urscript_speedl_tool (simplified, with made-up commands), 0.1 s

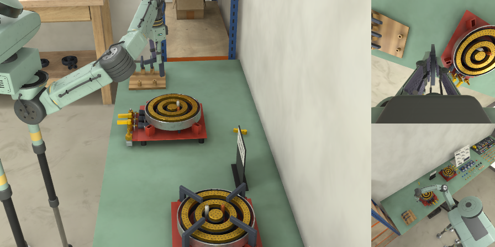R -124 788 1659, 3 100 1, 45 0 -89, 10. Base. Camera 1005, -1 56 83, 100 1 0

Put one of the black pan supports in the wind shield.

speedl(in_tool([0.051, 0.278, 0.001, -0.03, -0.03, 1.14]), a=5)
rq_move(255)
set_base([0.000, 0.000, 0.00])
